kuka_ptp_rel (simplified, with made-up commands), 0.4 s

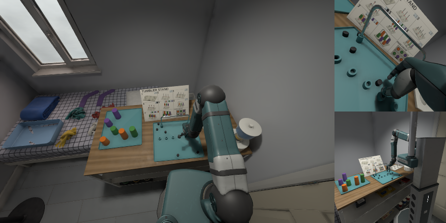R joints -16 63 118 -37 0, 506 143 59, 0 0 -100, 96 27 0, 15, tips 15 26 125, 15 68 126, 6 43 74. Torso joints 815. Base. Camera 13 188 959, 60 12 -79, 20 -98 0

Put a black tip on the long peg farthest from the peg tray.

PTP_REL {A1 -0.48, A2 0.29, A3 -0.41, A4 0.17, A5 0.25}
